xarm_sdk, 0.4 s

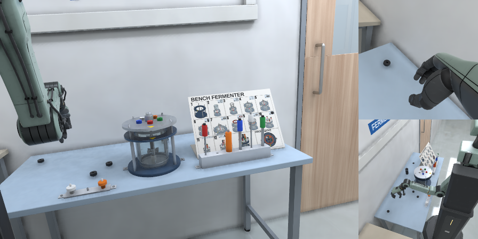R -47 610 134, 1 0 -100, -18 98 0, 41, tips 19 26 149, 30 86 150, 8 86 150, -13 48 79. Base. Camera 321 -535 439, 17 95 -24, 98 -20 -8
arm.set_servo_cartesian([-46.7, 610.3, 134.4, -179.7, 0.6, -169.4])
arm.set_gripper_position(300)
arm.move_thumb(19.1, 25.9, 149.1)
arm.move_index(30.3, 85.7, 150.3)
arm.move_middle(8.3, 85.6, 150.0)
arm.move_ring(-13.3, 48.0, 79.3)
base.move(0.0, 0.0, 0.0)

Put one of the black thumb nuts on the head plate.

arm.set_servo_cartesian([-130.5, 647.2, 97.3, -180.0, 0.3, -157.8])
arm.set_gripper_position(298)
arm.move_thumb(19.9, 25.4, 148.5)
arm.move_index(30.3, 85.6, 150.3)
arm.move_middle(8.3, 85.7, 149.2)
arm.move_ring(-13.3, 48.0, 79.4)
base.move(-0.1, 0.0, 0.0)
